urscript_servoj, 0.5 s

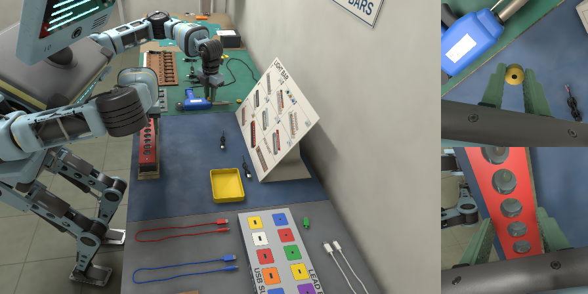R joints 140 -4 -102 108 -78 73 2, 334 88 73, 0 0 -100, 96 28 0, 54. L joints 135 57 -101 99 -84 87 97, 533 332 91, 0 0 -100, 82 -57 0, 23. Torso joints 304. Base. Camera 675 -747 770, -6 75 -66, 99 12 4
servoj([2.4445, -0.0641, -1.7806, 1.8888, -1.3568, 1.2742, 0.0392]) # right
rq_move(130) # right
servoj([2.3499, 0.9915, -1.7674, 1.7351, -1.4731, 1.5207, 1.6927]) # left
rq_move(201) # left
set_torso([0.304])
set_base([0.000, 0.000, 0.0000])

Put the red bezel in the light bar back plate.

servoj([2.4305, -0.0680, -1.7966, 1.8881, -1.3750, 1.2626, 0.0428]) # right
rq_move(145) # right
rq_move(216) # left
